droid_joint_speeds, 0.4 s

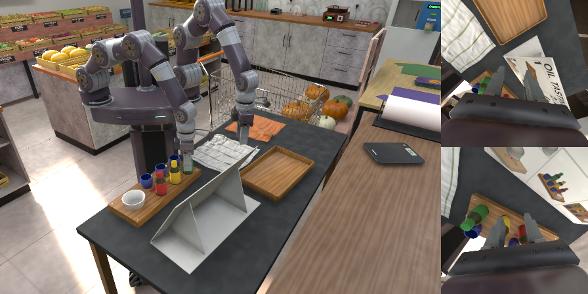R joints -54 46 15 85 -1 34 145, 324 178 157, 0 0 -100, 100 0 0, 42. L joints 37 5 34 104 1 38 -124, 324 387 267, -1 -2 -100, 100 6 -1, 42. Torso joints 823. Base. Camera 1266 188 836, -84 11 -54, 11 99 2

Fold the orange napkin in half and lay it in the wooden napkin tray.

[0.00, 0.00, 0.00, 0.00, 0.00, 0.00, 0.00, 0.56, 0.05, 0.02, -0.02, -0.03, -0.01, 0.03, -0.16, 0.55, 0.000, 0.000, 0.000, 0.000]
